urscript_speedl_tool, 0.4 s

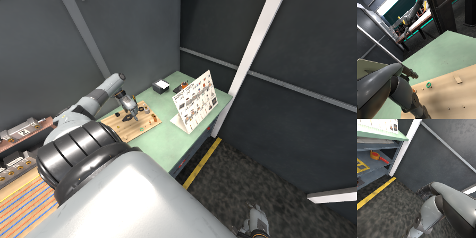R 308 709 -16, 0 100 1, 64 -1 77, 96, tips 17 -13 122, 29 106 123, 6 107 125, -18 107 121. L -312 614 523, 0 100 0, -84 0 54, 65, tips 17 11 122, 28 -97 126, 6 -44 75, -13 -41 66. Base. Head 40 52. Camera 1544, 0 78 62, 100 0 0

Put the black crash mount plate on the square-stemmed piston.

speedl(in_tool([0.000, 0.000, 0.000, 0.00, 0.00, 0.00]), a=5) # right
rq_move(0) # right
set_thumb([0.000, 0.000, 0.000]) # right
set_index([0.000, 0.000, 0.000]) # right
set_middle([0.000, 0.000, 0.000]) # right
set_ring([0.000, 0.000, 0.000]) # right
speedl(in_tool([-0.009, 0.059, 0.021, -0.01, -0.01, -1.32]), a=5) # left
rq_move(135) # left
set_thumb([0.000, -0.022, 0.000]) # left
set_index([-0.002, 0.026, -0.017]) # left
set_middle([0.000, 0.000, 0.000]) # left
set_ring([0.000, 0.000, 0.000]) # left
set_base([0.000, 0.000, 0.000])
set_head([0.00, 0.00])
